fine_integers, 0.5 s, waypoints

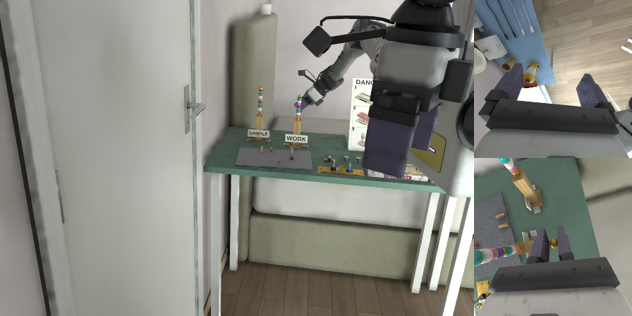R 135 -907 149, 66 -24 -71, -34 -94 0, 17. L 342 431 451, 6 0 -100, -63 -77 -4, 94. Camera 544 833 598, -8 -93 -36, -100 8 2
13472,-90662,14879,27453,-4826,11332,1749,34203,43150,45095,-29383,10461,-818,9400

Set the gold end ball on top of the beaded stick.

13599,-89171,21967,25052,-9451,10374,0,34215,43163,45112,-29383,10454,-817,9400
